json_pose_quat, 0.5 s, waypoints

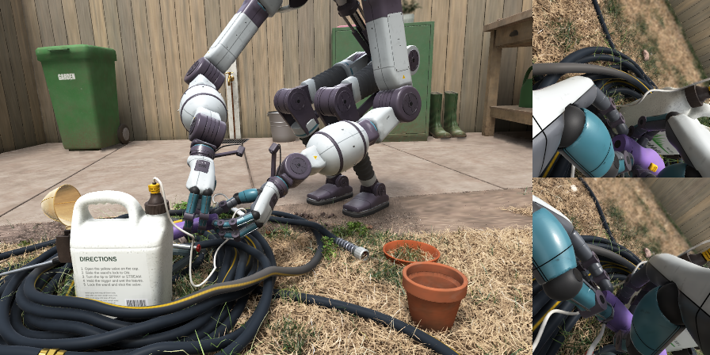R 765 181 162, 20 -10 -97, 56 83 3, 27, tips 14 35 152, 34 81 154, 4 84 155. L 720 212 172, 82 -53 -22, -38 -79 48, 25, tips 21 -35 152, 30 -79 153, 5 -81 154. Camera 1160 1026 494, -57 -79 -23, -80 60 -4
{"right": {"position": [0.765, 0.181, 0.162], "rotation": [0.111, 0.295, 0.949, -0.020], "gripper": 0.027, "thumb": [0.014, 0.035, 0.152], "index": [0.034, 0.081, 0.154], "middle": [0.004, 0.084, 0.155]}, "left": {"position": [0.720, 0.212, 0.172], "rotation": [0.324, 0.780, -0.021, 0.535], "gripper": 0.025, "thumb": [0.021, -0.035, 0.152], "index": [0.030, -0.079, 0.153], "middle": [0.005, -0.081, 0.154]}}

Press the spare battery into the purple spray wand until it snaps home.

{"right": {"position": [0.765, 0.182, 0.164], "rotation": [0.108, 0.290, 0.951, -0.017], "gripper": 0.012, "thumb": [0.026, 0.080, 0.132], "index": [0.030, 0.051, 0.141], "middle": [0.006, 0.065, 0.148]}, "left": {"position": [0.717, 0.215, 0.174], "rotation": [0.324, 0.780, -0.022, 0.535], "gripper": 0.010, "thumb": [0.027, -0.080, 0.131], "index": [0.029, -0.051, 0.142], "middle": [0.006, -0.065, 0.147]}}
